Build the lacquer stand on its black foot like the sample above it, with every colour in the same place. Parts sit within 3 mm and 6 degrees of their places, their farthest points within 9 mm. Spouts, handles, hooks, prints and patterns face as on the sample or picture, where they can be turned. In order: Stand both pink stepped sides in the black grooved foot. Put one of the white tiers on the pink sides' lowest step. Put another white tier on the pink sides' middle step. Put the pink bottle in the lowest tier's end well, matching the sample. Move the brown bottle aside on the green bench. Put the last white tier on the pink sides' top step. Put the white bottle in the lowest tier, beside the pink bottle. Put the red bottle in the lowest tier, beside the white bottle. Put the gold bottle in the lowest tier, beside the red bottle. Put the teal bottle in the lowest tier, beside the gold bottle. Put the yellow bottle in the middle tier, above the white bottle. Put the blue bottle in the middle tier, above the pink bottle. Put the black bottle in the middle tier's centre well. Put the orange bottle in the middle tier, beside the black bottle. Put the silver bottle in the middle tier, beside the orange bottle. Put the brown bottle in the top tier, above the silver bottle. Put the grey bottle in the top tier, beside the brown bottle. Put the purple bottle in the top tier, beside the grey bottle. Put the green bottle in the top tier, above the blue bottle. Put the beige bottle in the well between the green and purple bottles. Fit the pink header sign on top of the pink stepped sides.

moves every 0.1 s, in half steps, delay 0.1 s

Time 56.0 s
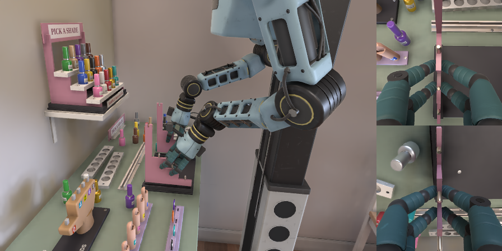C521 R492599473475597502492500400000t519492630i519508631m481508631r481492631e574515485 L490598421442582504508500600000t519507630i519492630m481492630r481508630e555521358

hold
hold
R500500500
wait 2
R500502498500500508500 L498504500499498504500
R500506498500498516500 L498506500496498509500
R500508498500498516500 L498508500
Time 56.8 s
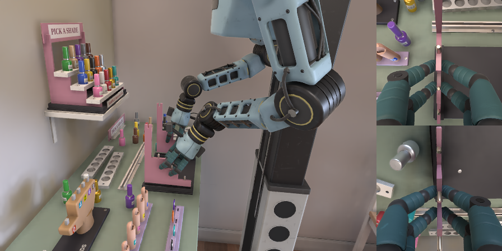C521 R491599473473596502492500400000t519492630i519508631m481508631r481492631e574515485 L490599421442581504507501600000t519507630i519492630m481492630r481508630e555521358

R502508500 L500506500
R502504501 L502504501
R505502503500500502500 L504504501500500502500
R508502500 L508502500
R512502497 L510502498
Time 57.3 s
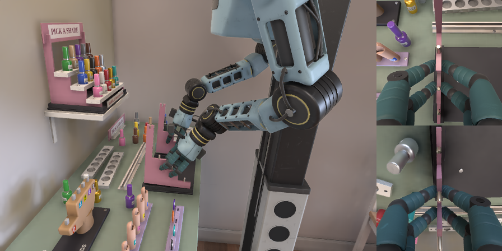C521 R492601473467594502493499400000t519492630i519508631m481508631r481492631e576513486 L490600422439579502507502600000t519507630i519492630m481492630r481508630e554521360

R510504498500500498500 L510502498500500498500
R508504498501500494500 L506504499501500494500
R502506500500500492500 L502506500500500492500
R500508498500500492500 L500508498500500492500
R496512499 L496510499
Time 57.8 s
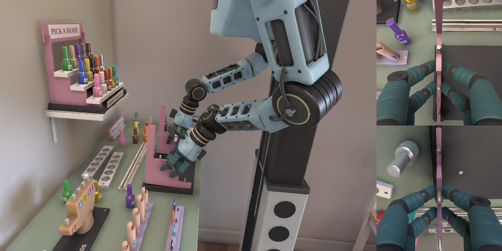C521 R492601473469595502493500400000t518492630i519508631m481508631r481492631e575513486 L491601422441580503507502600000t519507630i519492630m481492630r481508630e554521360

R494514499501500494500 L494512499499500494500
L494512499499500496500
R496508499500500498500
hold
hold
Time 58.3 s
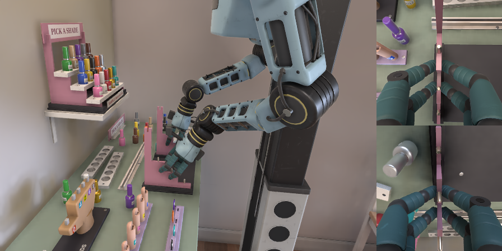C521 R491603473471596502493500400000t518492629i519508630m481508631r481492631e574515486 L490602422442582502507502600000t519507630i519492630m481492630r481507630e553522361

hold
R498508500498500500500 L500508498
R498516500 L500514498502500500500
R499522502 L499518496
R500524500498500500500 L499522496
hold
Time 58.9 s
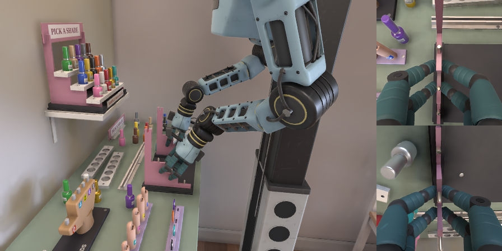C521 R491604473471596501493499400000t518492629i519508630m481508631r481492631e573515486 L490603422442582503507502600000t519507630i519492630m481492630r481507630e553522361

hold
R500506500 L500506498
R498500500 L500500498t500478487i500532478r500469478
R498498500
L500500498
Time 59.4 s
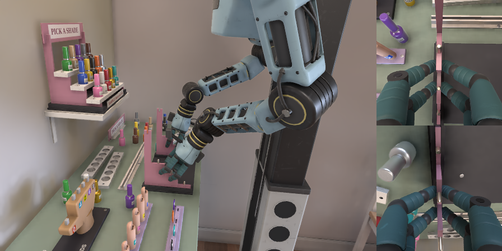C521 R491605473471596500493498400000t518492629i519507630m481508631r481492631e573515487 L490604421442582503507501600000t519507630i519492630m481492630r481507630e553522361

hold
hold
L500498498
R500498498 L500496500
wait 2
R498500499t500516492i500474484m500474484r500526484 L500498500t500483491i500525485m500525485r500475485
R498502499t500505498i500491496m500491496r500509496 Lt500494497i500509496m500509496r500491496
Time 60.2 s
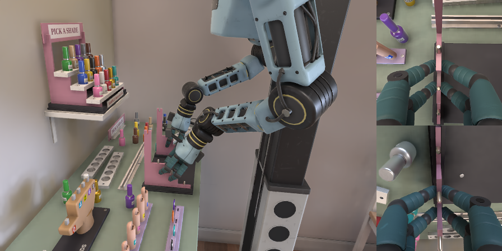C521 R491605473471596500493498400000t519492629i519508630m481508631r481492631e573515487 L490603421443582503507502600000t519507630i519492630m481492630r481507630e553522361

Rt500499500i500501500m500501500r500499500 Lt500501500i500499500m500499500r500501500
R500496498t500497500i500503500m500503500r500497500 Lt500503500i500497500m500497500r500503500
R506482499t500495500i500505500m500505500r500495500 Lt500505500i500496500m500496500r500505500
R516466498t500482501i500519500m500519500r500481500 L500496498t500509500i500492500m500492500r500509500
R524452498t500472501i500528500m500528500r500472500e533472502 L507484496t500507500r500507500
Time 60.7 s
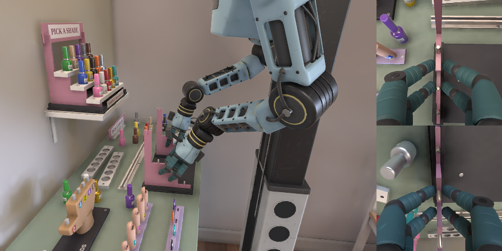C521 R492603473471596500493498400009t519487630i519512631m481513631r481487631e573515487 L490603422443582503507501600008t519512630i519487631m481488631r481512631e553522361

R528444497500498500500t500478501i500523500m500523500r500477500e538466503 L518466496i500496500m500496500
R526434504501494498500 L526452496
R520432516501488496500 L528442497500502500500t500500501
R518452547504472491500 L521446495497514495500t500500501
R517480578507454486500 L513454493495530489500e512492456
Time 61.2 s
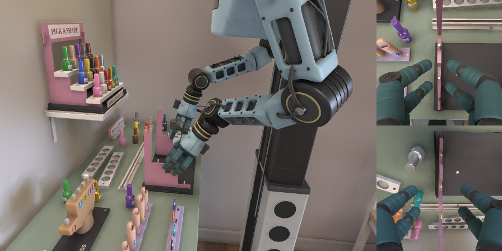C521 R497591474472596499497498400059t519462631i519538631m481538631r481462631e580508489 L494595421443582504508501600019t519518631i519482631m481482631r481518631e557520358

R513510604508438482500 L506466492491550481500e491502445
R506532620507428480500e433464642 L504476491486566477500e471512437
R495548627507422480500e415466634 L502484489481580474500e452520437
R490556628508420482500e404470616 L501488487477592471500e435526444
R486560629508422484500e401474594 L503490487471600472500e419528454
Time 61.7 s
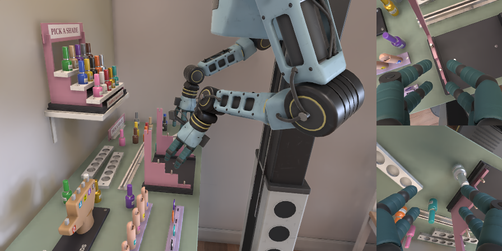C521 R499597498486599494546501411060t519462631i519538631m481538631r481462631e567500519 L496589420461591516551507586019t519518631i519482631m481482631r481518631e553521346

R486558631510424483500e406480572 L505492488465608475500
R490552630513430485500e418488551 L507492488460612481500
R494546621513436487500e434496532 L509492487457614486500
R500542593512452491500 L511492485457614492500
R502540559509470494500 L513492485456616498500
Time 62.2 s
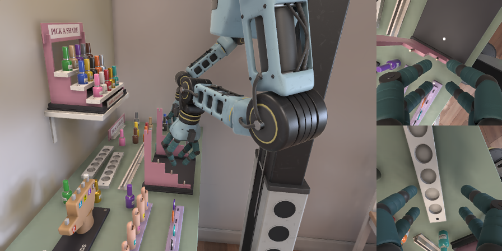C521 R497607521498600497580500440060t519462631i519538631m481538631r481462631e554498529 L498588418483598512594513531019t519518631i519482631m481482631r481518631e539525342

R503528528505484497500 L512492483458616504500
L514490480459618510500
L515488478463618515500
L517488475465620519500e436496482
L520486473468620522500e438490472
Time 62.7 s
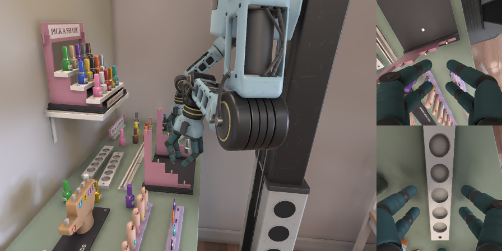C521 R497611526500600500585500448060t519462631i519538631m481538631r481462631e550500528 L500586414481598497585515450019t519518631i519482631m481482631r481518631e525527341

L522486470471620523500
L525484465475620525500
L528482462479618526500
L533482459482618529500
L541484457487616532500e454458429
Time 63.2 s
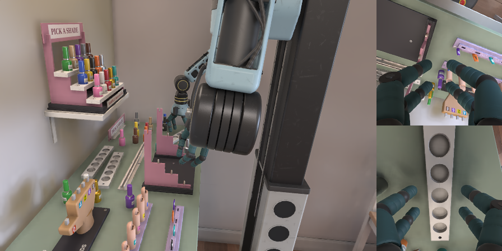C521 R497611526500600500585500448060t519462631i519538631m481538631r481462631e549501528 L505582409463593504516511402019t519518631i519482631m481482631r481518631e514524333

L547486456494614534500e457450424
L553488456500612533500e460442421
L560490457506606532500e469436421
L560496459511598530500e484434424
L551508465511576522500e502446438
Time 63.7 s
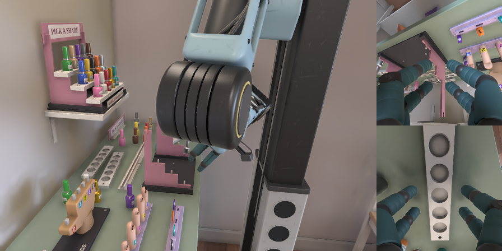C521 R497611526500600500585500448060t519462631i519538631m481538631r481462631e549501528 L515579401457581539435502424019t519518631i519482631m481482631r481518631e505512315

L539518474510554514500
L523516484506530509500
L513510493
hold
R500500500 L502502500500502500500
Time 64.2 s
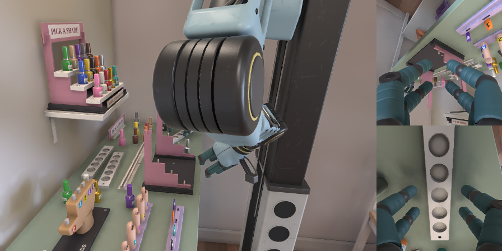C521 R497611526500600500585500448060t519462631i519538631m481538631r481462631e549501528 L520581398462577552419499441019t519518631i519482631m481482631r481518631e506507310

hold
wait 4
L500498502
hold
hold
hold
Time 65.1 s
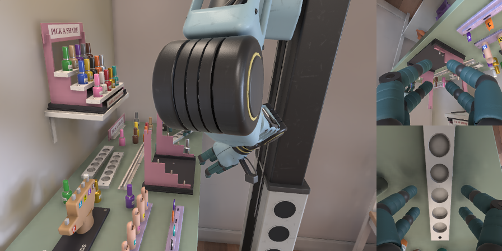C521 R497611526500600500585500448060t519462631i519538631m481538631r481462631e549501528 L520581398462577552419499442019t519518631i519482631m481482631r481518631e506507310

hold
R502516500t500512500i500488500m500488500r500512500
R502530500500500502500
R502532500t500512500i500488500m500488500r500512500
R501522498t500503499i500496499m500496499r500504499
Rt500511497i500485496m500484496r500516496
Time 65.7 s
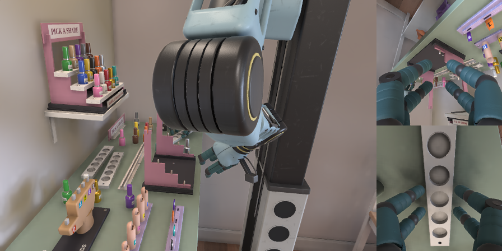C521 R498615526500600500585500448038t519473631i519528631m481528631r481472631e549503526 L520581398462577552419500442019t519518631i519482631m481482631r481518631e506507310

Rt500519493i500472489m500472489r500528489
Rt500525490i500464483m500464483r500535483
R502502500i500465484r500534484
Rt500523491
R502498500
R500478500
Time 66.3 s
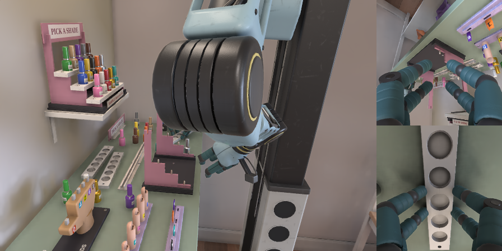C521 R498616526500600500585500448032t519476630i519525630m481525631r481476630e549504526 L520581398462577552419500442019t519518631i519482631m481482631r481518631e506507310

R502452500
R504412493500498500500
R512382481500496500500e518400557
R524382453500488498500 L501500498
R537398423500480498500
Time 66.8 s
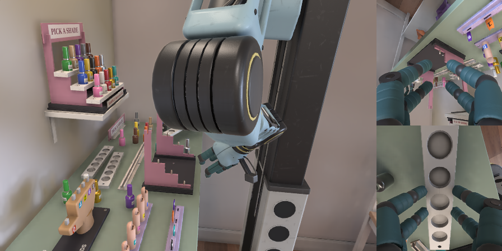C521 R499602525499600501586501448032t519476630i519525630m481525631r481476630e551494532 L520581398462577552419499442019t519518631i519482631m481482631r481518631e506507310

R548430390500472498500
R552456366498466499500e520488497
R544480350498464499500e530538472
R530494341498464499500e533576451
R512500337500468498500e527600434
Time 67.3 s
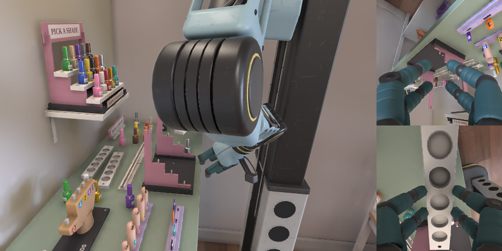C521 R508591502501600500594500467032t519476630i519525630m481525631r481476630e554485535 L520581398462577552419499442019t519518631i519482631m481482631r481518631e506507310

R499500334500472500500e518608422
R493494333498476500500e508606414
R491488334498480500500e500600407
R493486335498482500500e495594401
R495494341499484502500e489586396
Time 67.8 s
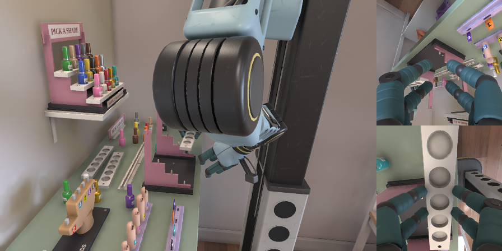C521 R508591469501600501599499485032t519476630i519525630m481525631r481476630e558505520 L520581398462577552419499442019t519518631i519482631m481482631r481518631e506507310

R494528366499488502500
R496560396499492502500
R497574435498494500500
R500570465
R501548487
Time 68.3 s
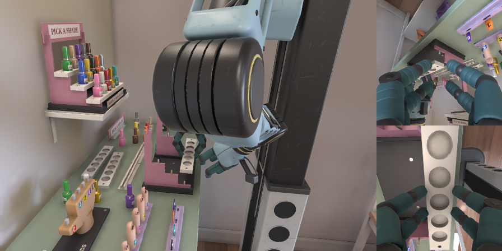C521 R507599447500600501600500492032t519476630i519525630m481525631r481476630e555520502 L520581398462577552419500442019t519518631i519482631m481482631r481518631e506507310

hold
hold
hold
hold
hold
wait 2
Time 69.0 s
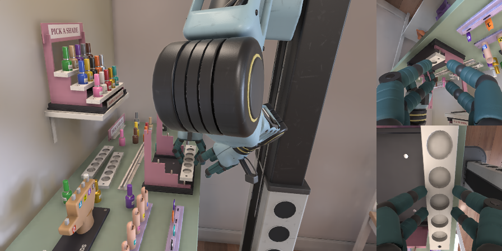C521 R507604446500600500600500492032t519476630i519525630m481525631r481476630e554521499 L520581398462577552419500442019t519518631i519482631m481482631r481518631e506507310

R500500502
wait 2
R494502501
R490504502500498500500
R490508502
R494508501
R496510501t500522492i500465483
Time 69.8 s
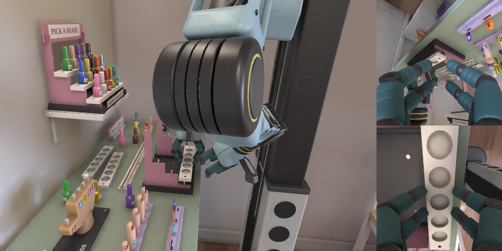C521 R506604446500600500600500493032t519476630i519525630m481525631r481476630e553522499 L520581398462577552419500442019t519518631i519482631m481482631r481518631e506507310

R498510500
R500512500
R500512502
R500510502
hold
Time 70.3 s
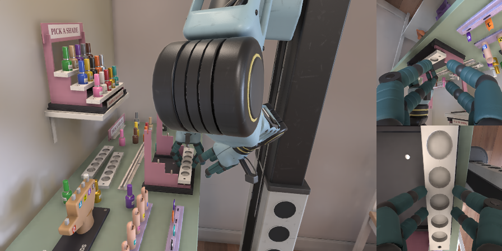C521 R505607446500600500600500493032t519476630i519525630m481525631r481476630e552522499 L520581398462577552419500442019t519518631i519482631m481482631r481518631e506507310

hold
hold
R500506500504500499500
R500510498506500499500
R500514498
R502514500
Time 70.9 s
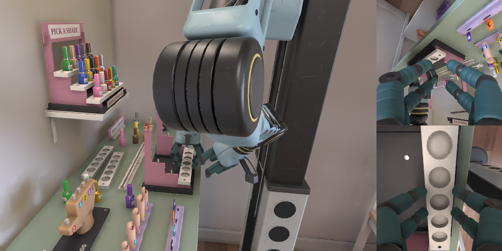C521 R505608446500600501600500493032t519476630i519525630m481525631r481476630e551523497 L520581398462577552419500442019t519518631i519482631m481482631r481518631e506507310

R502514501
R502516501
hold
hold
R500506502
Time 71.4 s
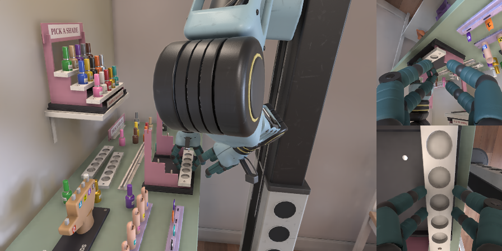C521 R505609446500600502600500493032t519476630i519525630m481525630r481476630e551523497 L520582398462577552419499442019t519518631i519482631m481482631r481518631e506507310

R500500502
R500500500
hold
hold
hold
R500500500
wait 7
Rt500516495i500475491m500474491r500525491 L490484502502502500500t500507500i500493500m500493500r500507501
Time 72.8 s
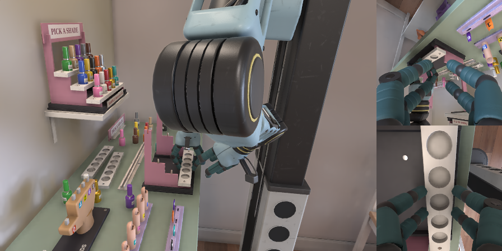C521 R505609446501600502600499493032t519476630i519525630m481525630r481476630e551523497 L520581398462577552419500442019t519518631i519482631m481482631r481518631e506507310

Rt500505499i500492498m500492498r500507498 L477472506502506500500t500519500i500481500m500481500r500519501
Rt500499500i500501500m500501500r500499500 L439468513504516501500t500519500i500480500m500480500r500520500
Rt500497500i500503500m500503500r500497500 L403476517505528505500i500486500
Rt500495500i500505500m500505500r500495500 L372482523510536506500
Rt500493500i500507500m500506500r500493500 L358486524510540506500e423434490
